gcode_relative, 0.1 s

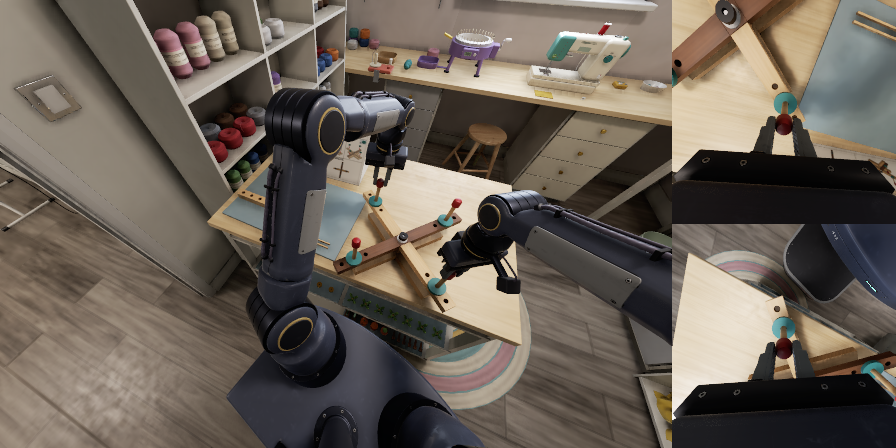R 372 -38 178, 1 1 -100, -74 68 0, 23. L 542 256 179, 1 0 -100, -42 91 0, 23. Base. Head 37 54. Camera 29 45 675, 47 36 -81, 61 -80 0

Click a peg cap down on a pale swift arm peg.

T1 G91 G1 X0.0 Y0.0 Z0.0 A0.0 B0.0 C0.0 S0.0
T2 G91 G1 X-0.3 Y-0.3 Z-0.2 A0.0 B0.0 C0.0 S0.0
